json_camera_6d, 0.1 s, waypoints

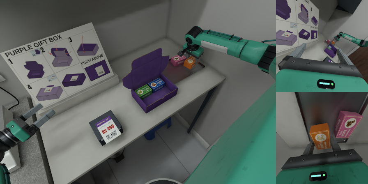R 348 -207 958, 27 42 87, -66 -57 48, 54. L -368 70 588, 54 -63 55, 78 13 -62, 110. Base. Camera 1616, -4 -61 -79
{"right": {"position": [0.348, -0.207, 0.958], "rotation": [-0.698, 0.706, -0.122, -0.663, -0.573, 0.482], "gripper": 0.054}, "left": {"position": [-0.368, 0.070, 0.588], "rotation": [-0.318, -0.765, -0.559, 0.776, 0.128, -0.617], "gripper": 0.110}, "base": [0.000, 0.000, 0.000]}

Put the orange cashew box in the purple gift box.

{"right": {"position": [0.331, -0.209, 0.915], "rotation": [-0.693, 0.709, -0.133, -0.670, -0.565, 0.482], "gripper": 0.046}, "left": {"position": [-0.368, 0.071, 0.587], "rotation": [-0.319, -0.764, -0.561, 0.776, 0.129, -0.617], "gripper": 0.110}, "base": [0.000, 0.000, 0.000]}
